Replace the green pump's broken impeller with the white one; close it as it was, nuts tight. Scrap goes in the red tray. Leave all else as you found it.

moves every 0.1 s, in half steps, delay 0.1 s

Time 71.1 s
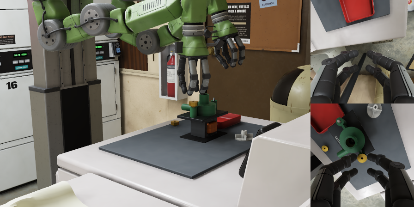C513 R525558541500600500532500405020t519482646i518518646m482518646r482482647e457509575 L567550618526595484450527582016t518516647i518484647m482484647r482516647e495532661

hold
hold
R500500500
R499500502
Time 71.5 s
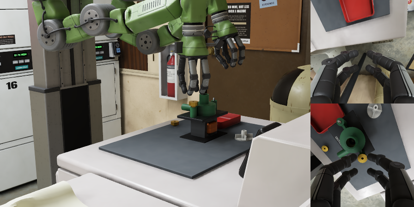C513 R525558541500600500532500405020t519482646i518518646m482518646r482482647e457509576 L567550618526595484450527582016t518516647i518484647m482484647r482516647e495532661

hold
hold
hold
R497518500
R497534500500502500500
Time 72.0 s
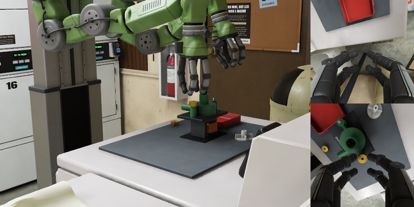C513 R525558541500600500532500405020t519482646i518518646m482518646r482482647e457509576 L567550618526595484450527582016t518516647i518484647m482484647r482516647e495532661

R496542499
R497534500
R497522500
hold
